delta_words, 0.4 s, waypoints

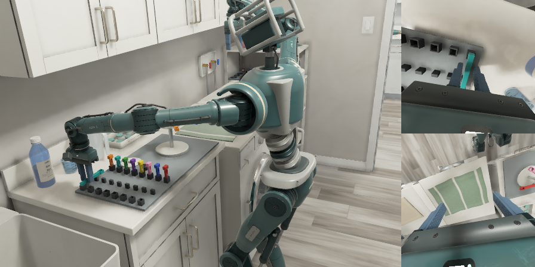R 150 262 1777, 0 100 0, -53 0 -85, 110. L -468 633 1183, 0 100 1, -89 0 45, 25. Base. Camera 680, -2 37 93, 100 6 0

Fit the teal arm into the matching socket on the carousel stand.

R right 0 L down 3 tipaway 0 close 25 B500500500
